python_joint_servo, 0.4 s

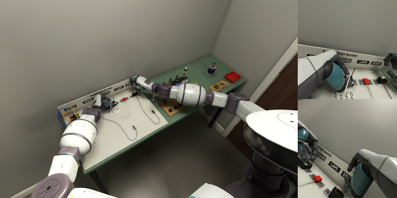R joints 77 36 -65 88 -11 -22 73, 932 -59 903, 63 29 -72, 65 30 70, 8, tips 24 38 134, 26 79 135, 9 54 93. L joints 96 44 -91 79 78 -15 60, 911 134 867, 10 -72 -69, -99 -12 -3, 6, tips 21 -39 153, 23 -77 155, 9 -53 90. Torso joints 456. Base. Camera 178 356 1769, 52 -39 -76, -55 -83 5
right.servo_j([1.337, 0.631, -1.142, 1.527, -0.196, -0.376, 1.272])
right.gripper.move(0.008)
right.move_thumb(0.024, 0.038, 0.134)
right.move_index(0.026, 0.079, 0.135)
right.move_middle(0.009, 0.054, 0.093)
left.servo_j([1.677, 0.771, -1.590, 1.384, 1.353, -0.266, 1.053])
left.gripper.move(0.006)
left.move_thumb(0.021, -0.039, 0.153)
left.move_index(0.023, -0.077, 0.155)
left.move_middle(0.009, -0.053, 0.090)
torso.move(0.456)
base.move(0.000, 0.000, 0.000)

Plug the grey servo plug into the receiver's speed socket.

right.servo_j([1.336, 0.631, -1.141, 1.528, -0.196, -0.377, 1.272])
right.move_index(0.026, 0.078, 0.135)
right.move_middle(0.009, 0.054, 0.092)
left.servo_j([1.688, 0.799, -1.586, 1.402, 1.399, -0.278, 1.010])
left.gripper.move(0.009)
left.move_thumb(0.021, -0.037, 0.153)
left.move_index(0.023, -0.078, 0.155)
left.move_middle(0.009, -0.055, 0.093)
